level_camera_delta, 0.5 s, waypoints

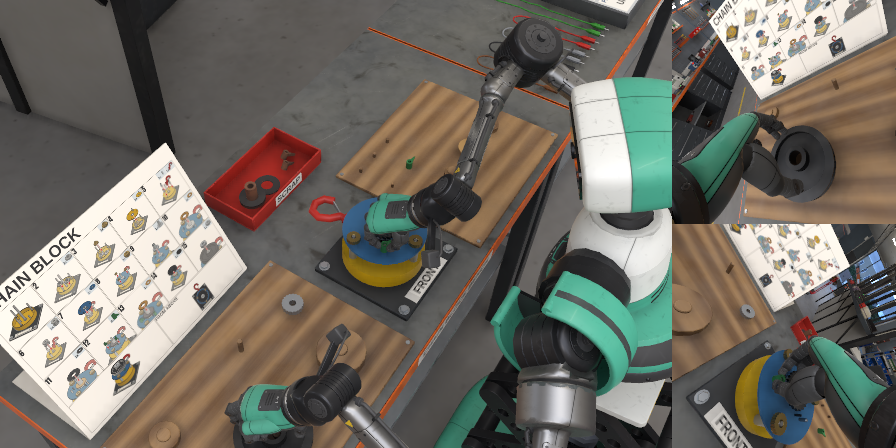R 88 1051 814, 3 97 23, -97 -3 24, 1, tips 17 36 124, 16 59 126, 6 45 63, -10 43 56, -22 42 51. L -101 1080 483, 0 100 0, 97 0 -26, 74, tips 15 -2 124, 24 -91 125, 7 -91 125, -10 -40 66, -22 -40 60. Base. Camera 2048, 0 77 63, 100 0 0

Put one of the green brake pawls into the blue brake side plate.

R500502500500500500499t499503499i500497499m500500500r500500500l501499500 L500500500500500500501t500500500i500500500m500500500r500500500l500500500 B500500500
